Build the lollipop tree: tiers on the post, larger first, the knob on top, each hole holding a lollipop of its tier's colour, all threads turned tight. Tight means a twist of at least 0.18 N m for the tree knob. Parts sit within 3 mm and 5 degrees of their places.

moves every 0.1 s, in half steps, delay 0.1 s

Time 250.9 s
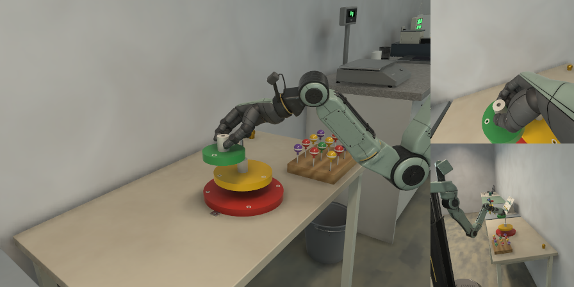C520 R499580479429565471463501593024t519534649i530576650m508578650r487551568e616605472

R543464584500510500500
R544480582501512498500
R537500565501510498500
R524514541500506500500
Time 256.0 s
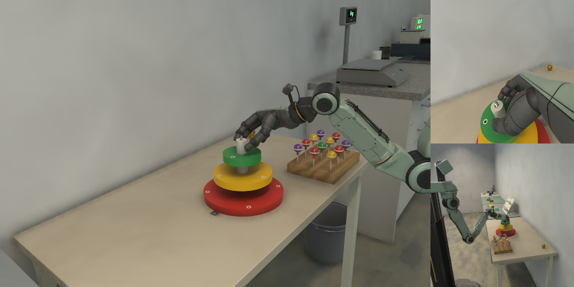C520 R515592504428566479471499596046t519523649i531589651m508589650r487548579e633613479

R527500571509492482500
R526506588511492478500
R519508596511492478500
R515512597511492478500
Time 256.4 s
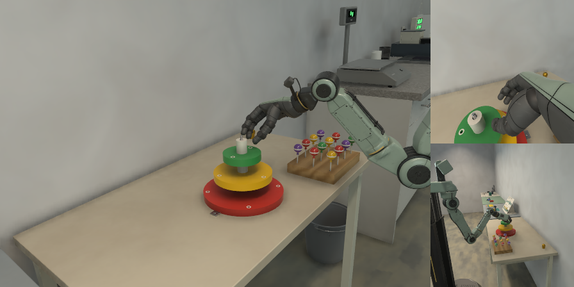C520 R522593521440577480466498594046t519523649i531589651m508588650r487548579e630611487

R512512597511494478500
R510512598511494478500
R505514598511494478500
R503514597510494480500
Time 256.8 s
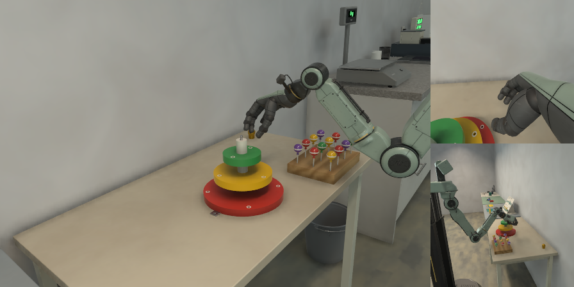C520 R525596543454587483459497591046t519523649i531589651m508588650r487548579e623606498

R503516597510494480500
R503516597511494483500
R501514598511494483500
R501516598511494483500
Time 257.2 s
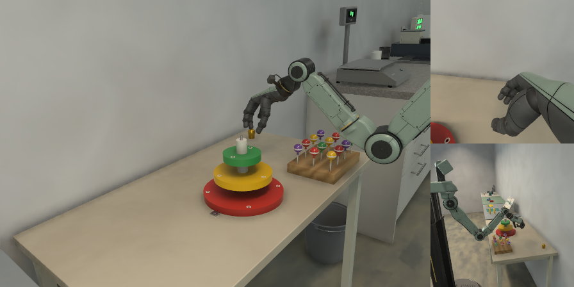C520 R527600565469594486454497589046t519523649i531589651m508588650r487548579e618599509

R501516598510496485500
R500516596509496487500
R500516596508496488500
R501518598508496488500
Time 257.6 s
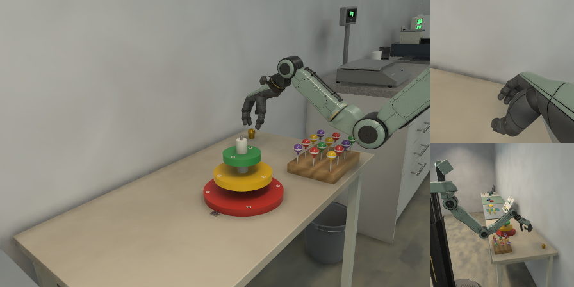C520 R528604587481598491450499586046t519523649i531589651m508588650r487548579e613591521

R501518598508496488500
R501518597508496488500
R501520597507496490500
R502520595509496491500
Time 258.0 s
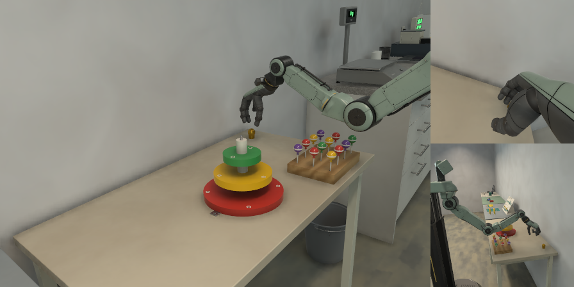C520 R529608607490599494446500584046t519524649i531589651m508588650r487548579e611582530

R505520585508498493500
R506520574505498494500
R506520565505498494500
R506518552506498496500
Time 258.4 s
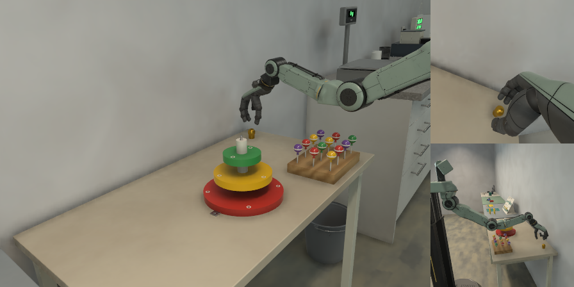C520 R531613628499600497444502583046t519524649i531589651m508588650r487548579e608565543

R502516532505498498500
R500508513
hold
hold
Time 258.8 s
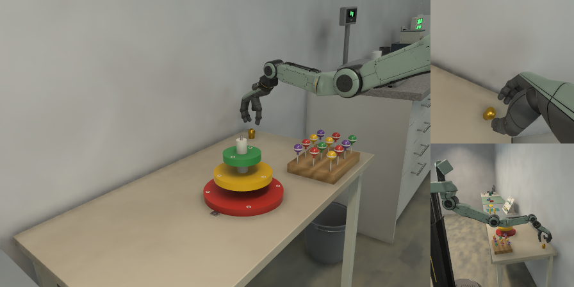C520 R532616634500600499443501582046t519524649i531589651m508588650r487548579e607561546

R498500499
hold
hold
hold
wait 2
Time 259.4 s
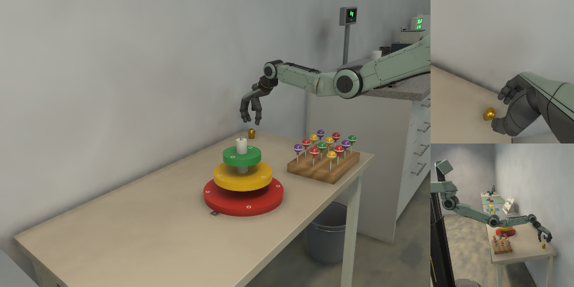C520 R532616634500600500443500582046t519524649i531589651m508588650r487548579e607561545

R498520499
R498542499
R498552499
R499550502t500502500i500496500m500498500
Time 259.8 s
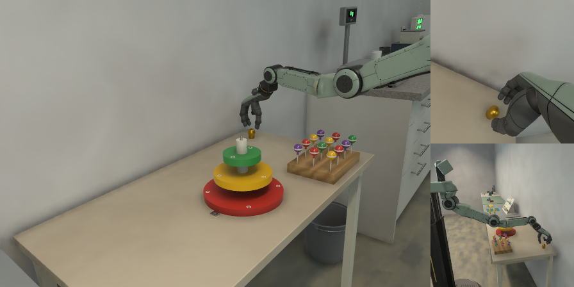C520 R532623634500600499443501582046t519524649i531589651m508588650r487548579e607561545

R500536500t500506500i500493500m500494500
R500520500t500509500i500490500m500491500
R500510500t500511500i500493499m500490500
Rt500504500i500493499m500495500
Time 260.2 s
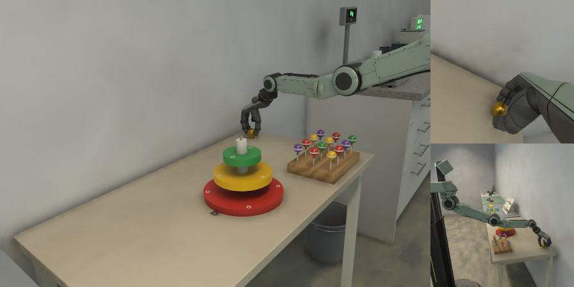C520 R532629634500600500443500582031t519531649i531580651m508581650r487548579e606559546

Rt500500499i500497500m500499500
Rt501507498i499494499m500498499r500500499
Rt502515496i499493498m500494497r500500496
Rt502519495i499491497m500493497
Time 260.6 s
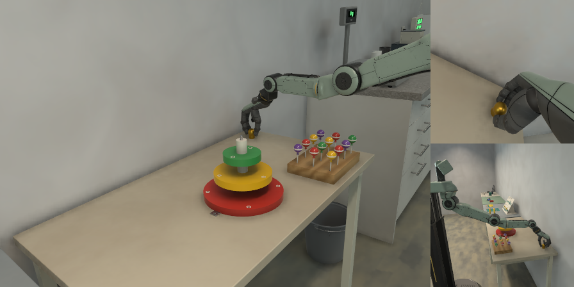C520 R532629634500600500443500582027t519532648i531578650m508577650r487548578e606559546

Rr500500496
R500496500i498489497m500493497r500500497
R500486500r500500497e501488498
R500476500r500501497e498474499
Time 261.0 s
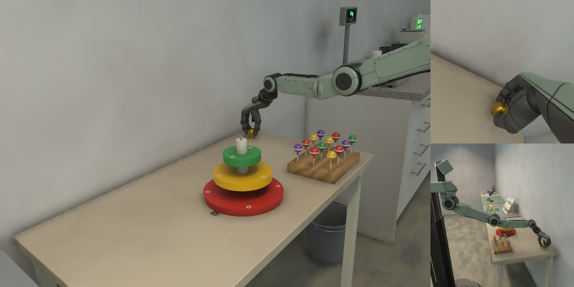C520 R532628634500600500443500582025t519533648i531578650m508577649r487548573e606558546

R500466500e498464499
R501460498r500501497e501464498
R500452500e501464498
R500452500r500501497e501466498
